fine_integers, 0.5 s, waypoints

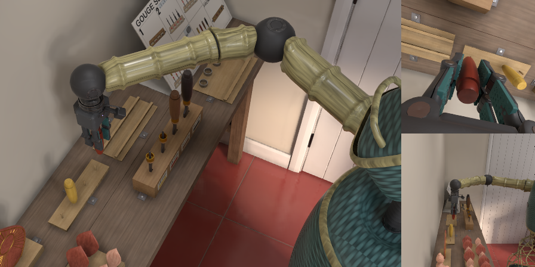R 784 175 169, 1 1 -100, -38 93 1, 27. Base. Camera -61 630 1497, 41 -41 -81, -68 -74 3
78429,17451,16908,-6051,30736,121,2664,0,0,0

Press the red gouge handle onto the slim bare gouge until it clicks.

70055,3430,25014,-6062,30821,132,0,0,-1,3
